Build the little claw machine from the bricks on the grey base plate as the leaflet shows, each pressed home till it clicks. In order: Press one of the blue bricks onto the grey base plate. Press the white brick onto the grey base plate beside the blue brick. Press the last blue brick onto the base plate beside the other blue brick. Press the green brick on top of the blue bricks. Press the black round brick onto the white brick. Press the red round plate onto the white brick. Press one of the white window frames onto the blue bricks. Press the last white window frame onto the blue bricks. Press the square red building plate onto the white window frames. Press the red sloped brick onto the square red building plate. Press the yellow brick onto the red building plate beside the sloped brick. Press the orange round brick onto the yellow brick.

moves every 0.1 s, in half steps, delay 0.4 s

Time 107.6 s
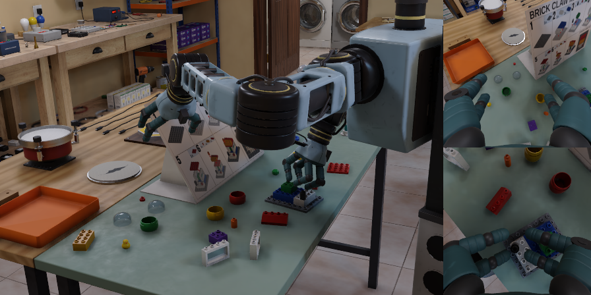C521 R542653583458589482462500593020t519482609i519518609m481518609r481482609e609589654 L464600557470572562590500544092t519554631i519445632m481445631r481554631e515564454

R515450623499530510500 L422506536487508496500t500488487i500514484m500514484r500486485
R520450624500528508500 L420546537490506496500t500492492i500511488m500511488r500490489
R531450621500528508500 L427572535491504497500t500493497i500508493m500508493r500492494
R539450618500528508500 L434586534493502499500t500497499i500508496m500508496r500493497
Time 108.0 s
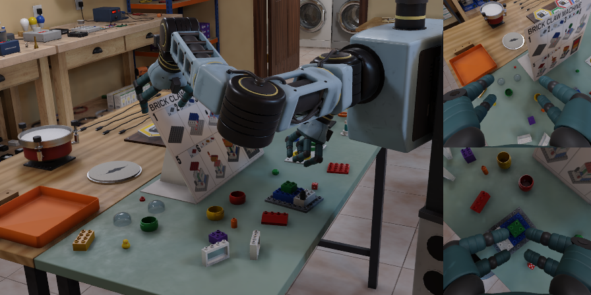C521 R544643600452587487475500597020t519482609i519518609m481518609r481482609e623582661 L461584558473576559591500542063t519538623i519458627m481458627r481541626e507564460

R548450615500526508500 L441592538494502500500t500497500i500502498m500503498r500497499
R555450611502526510500 L449594542494502500500t500498499i500502499m500502499r500497499
R562450609502528510500 L456596549494502500500i500503499m500502499r500498499
R567450606502528510500 L463598553493502502500t500497498i500506497m500506497r500495497e466520564
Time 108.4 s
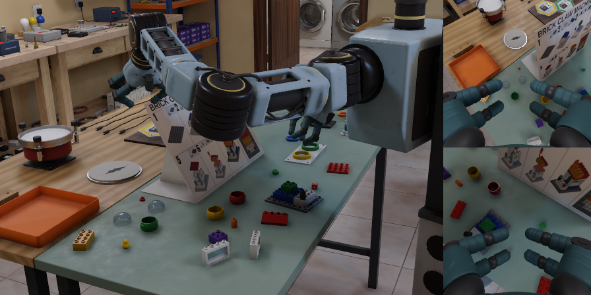C521 R546635621446584495492500600020t519482609i519518609m481518609r481482609e641576663 L447588565478580555593499538034t519524610i519474611m481473611r481526611e497565470

R573450600502528510500 L473598557494502500500t500500501i500502500m500502500r500499500e469520567
R578450597503526508500 L481596563494504500500t500501501e473522568
R581450595503526508500 L490596565494504500500
R585450593502526507500 L497594569492502500500
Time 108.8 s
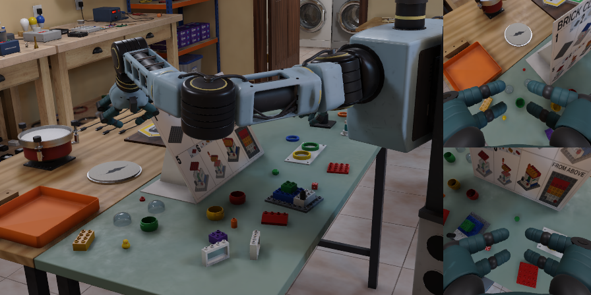C521 R555626641441581504508500600020t519482609i519518609m481518609r481482609e661571659 L438604572481583553593499536027t519521609i519478609m481478609r481521609e491568479

R588452590502526507500 L504594571492502500500
R591452587503526508500e566498431 L510592573492504500500
R591454582504526507500 L513590570493504499500
R586456575504524507500 L513588568493504499500
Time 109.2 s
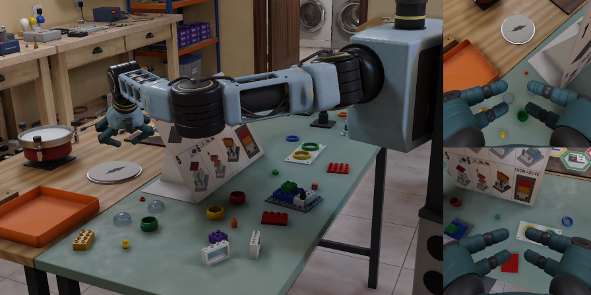C521 R568618658438577515523500597020t519482609i519518609m481518609r481482609e678568649 L434620582483585550594499534024t519521609i519480609m481480609r481520609e486572491

R572464561503520506500 L511578558494504500500
R553472546502514504500 L509570548
R532484525501508501500 L508560538
L506554531499500501500
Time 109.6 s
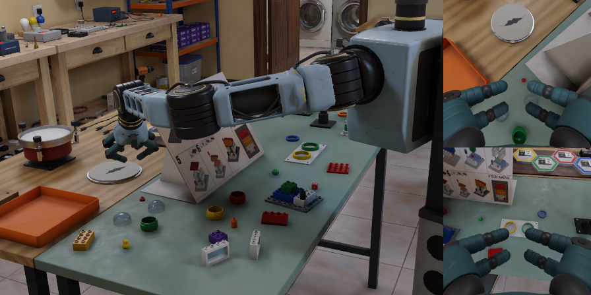C521 R582610673437574525537501593020t519482609i519518609m481518609r481482609e690567637 L435635595485587546595499532025t519521609i519480609m481480609r481520609e484578505

L505548524
L503542517499500501500
Re499508501 L502530507e508512521
L501518501e505502515
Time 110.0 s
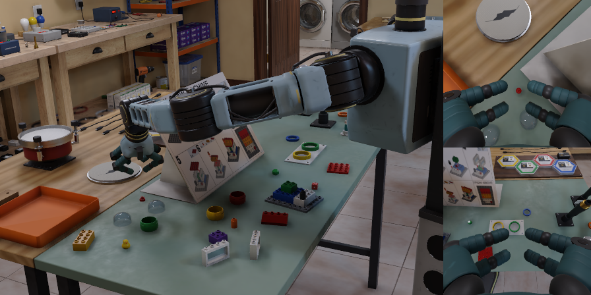C521 R593604682438572531546501589020t519482609i519518609m481518609r481482609e695567630 L436647604487589544595499530025t519521609i519480609m481480609r481520609e485583516

hold
L501502499
hold
hold
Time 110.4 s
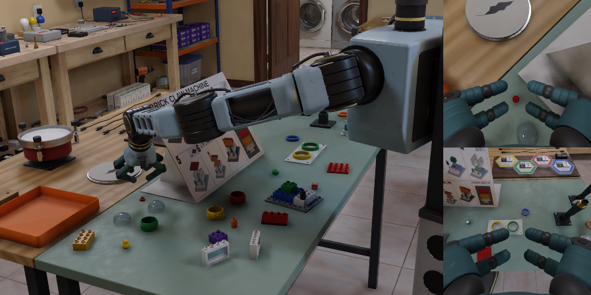C521 R593604683438572532546500589020t519482609i519518609m481518609r481482609e695567629 L437655608486589543595500530025t519521609i519480609m481480609r481520609e486586522

hold
R501498499
hold
hold
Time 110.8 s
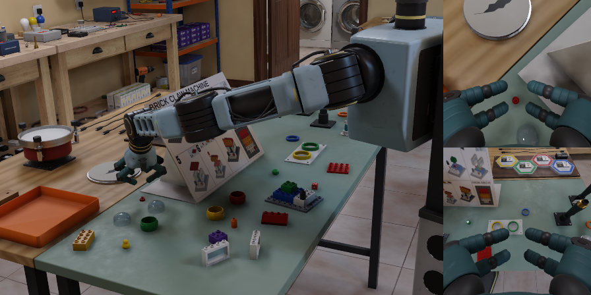C521 R593604682438572532546500589020t519482609i519518609m481518609r481482609e695567629 L437656608486589543595500530025t519521609i519480609m481480609r481520609e486586523

hold
hold
R498498496 L500498497
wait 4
L500514494
L500530492
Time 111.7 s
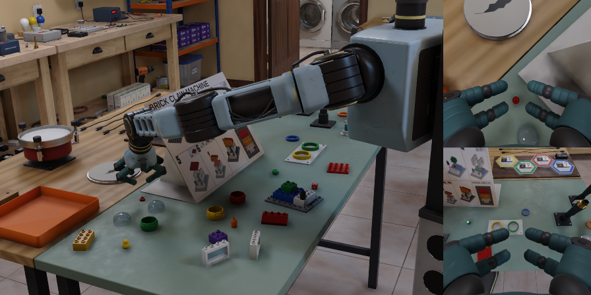C521 R593604682438572532546500589020t519482609i519518609m481518609r481482609e695567630 L437656608486589543595500530025t519521609i519480609m481480609r481520609e486586523

L500544492
L501548493
L501544496
R501500499 L501536496
L500522497
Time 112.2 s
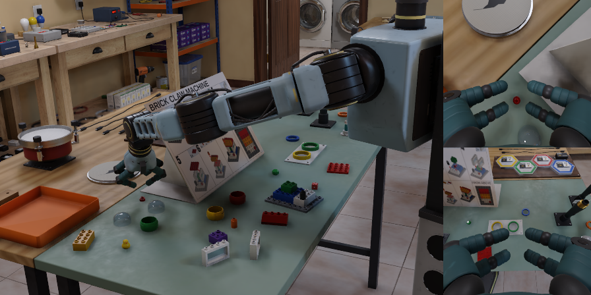C521 R593604682438572532546500589020t519482609i519518609m481518609r481482609e695567630 L437659607486589543595500530025t519521609i519480609m481480609r481520609e487587523

L500510497
hold
Lt500495500i500505500m500505500r500495500
hold
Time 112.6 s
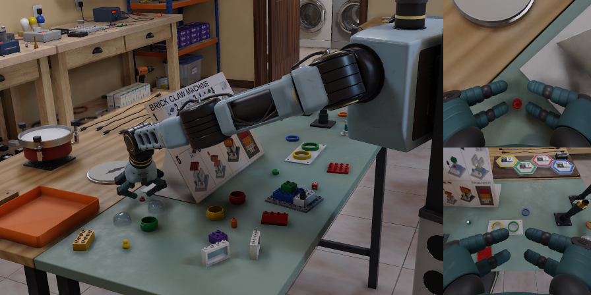C521 R593604682438572532546500589020t519482609i519518609m481518609r481482609e695567630 L437666606486589543595500530025t519521609i519480609m481480609r481520609e488590525

Lt500495500i500505500m500505500r500495500
Lt500495500i500505500m500505500r500495500
Lt500495500i500505500m500505500r500495500
Lt500495500i500505500m500505500r500495500
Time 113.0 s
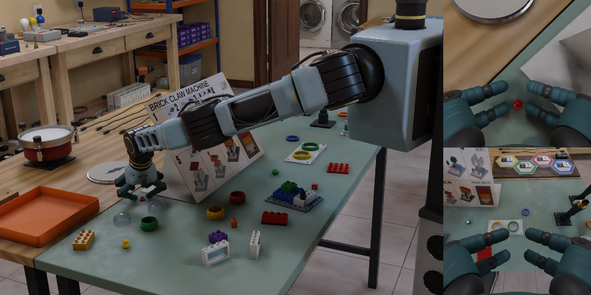C521 R593604682438572532546500589020t519482609i519518609m481518609r481482609e695567630 L436667606486589543595500530020t519518610i519482609m481482609r481518609e489591526

Lt500495500i500505500m500505500r500495500
Lt500495500i500505500m500505500r500495500
Lt500495500i500505500m500501500r500501500
Lt500497500i500503500r500499499
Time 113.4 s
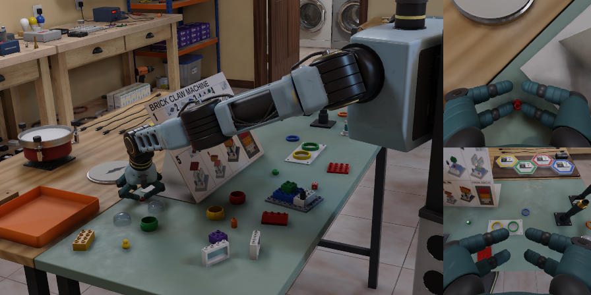C521 R593604682438572532546500589020t519482609i519518609m481518609r481482609e695567630 L436667606486589543595500530008t519512609i519488609m481488609r481512609e489591526

Lt500499498i500501498m500504497r500496497
L501496499t500500498i500501498
L501488499r500496498
L501480499
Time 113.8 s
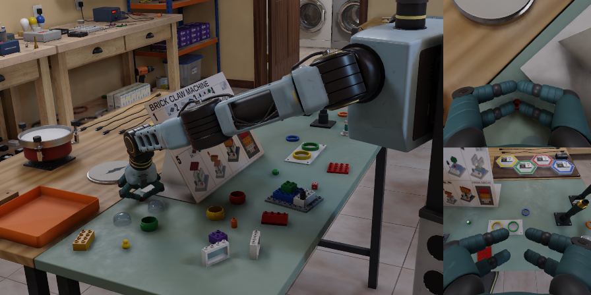C521 R593604682438572532546500589020t519482609i519518609m481518609r481482609e695567630 L436667606486589543595500530000t519507610i519493609m481489610r481511610e489591526

L501476499
L503482497
L501488499
hold
hold
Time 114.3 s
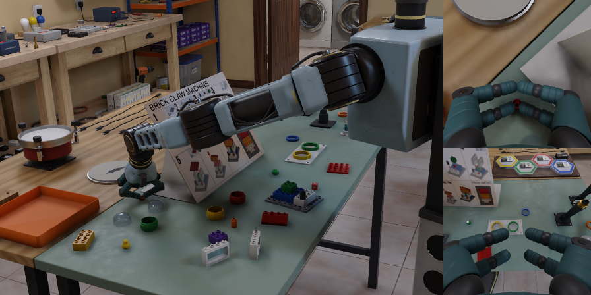C521 R593604682438572532546500589020t519482609i519518609m481518609r481482609e695567630 L436666606486589543595500530000t519507608i519493608m481489610r481511610e488590525

hold
L501478499
L500458497
L500444497
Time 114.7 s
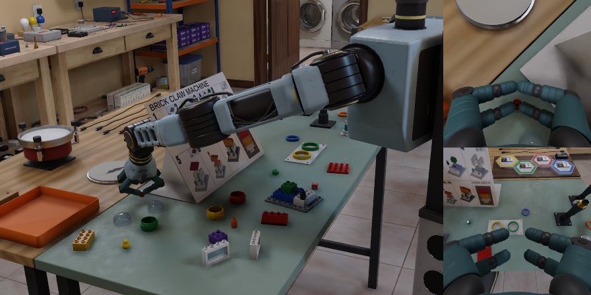C521 R593604682438572532546500589020t519482609i519518609m481518609r481482609e695567630 L437664606486589543595500530000t519507608i519493608m481489610r481511610e488589524

L503446497
L503460497
hold
hold
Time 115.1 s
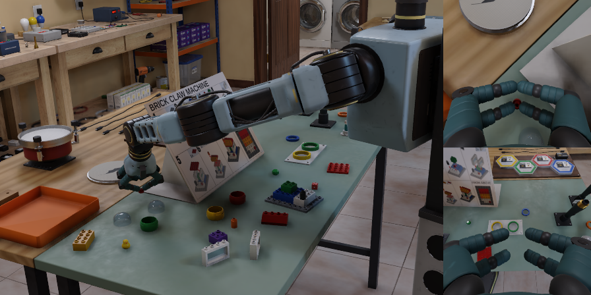C521 R593604682438572532546500589020t519482609i519518609m481518609r481482609e695567630 L436660606486589543595500530000t519507608i519493608m481489610r481511610e487588523

hold
hold
B497503501
B488511504
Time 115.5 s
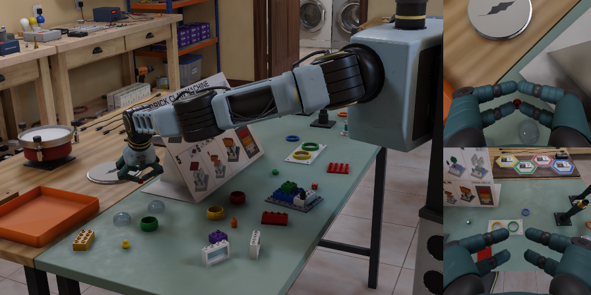C521 R593604682438572532546500589020t519482609i519518609m481518609r481482609e695567630 L437654606486589543595500530000t519507608i519493608m481489610r481511610e486585521

B476521509
L500496489 B466529513
B461534514
B461533513
B468528511
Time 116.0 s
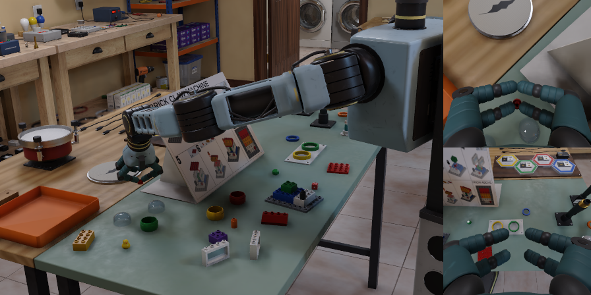C521 R592605681438572531546501589020t519482609i519518609m481518609r481482609e695567627 L436654604486589543595500531000t519507608i519493608m481489610r481511610e486585518

B479518508
hold
hold
hold
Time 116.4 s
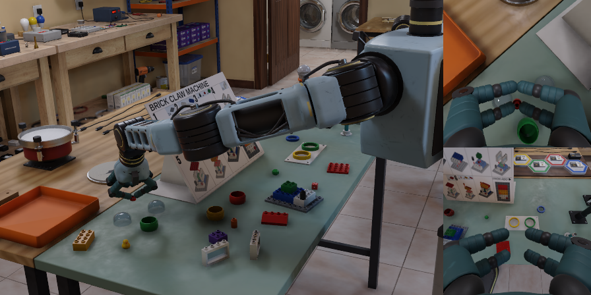C521 R588604657437572530542500591020t519482609i519518609m481518609r481482609e693567610 L435653575484589543594500534000t519507608i519493608m481489610r481511610e488585492

hold
hold
hold
hold
